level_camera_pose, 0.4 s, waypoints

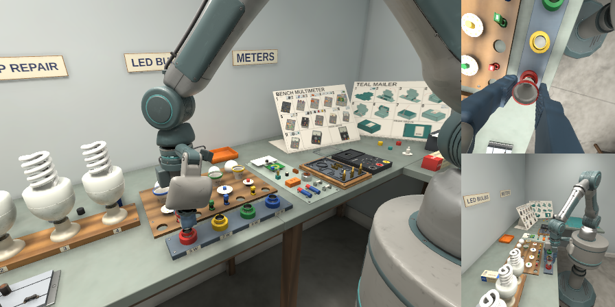R -111 312 402, 1 100 -4, 49 -4 -87, 38. Base. Camera 385, -2 37 93, 100 6 0
R472578350501600496549496413038 B500500500

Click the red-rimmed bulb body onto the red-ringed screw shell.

R472581350501600496549496413026
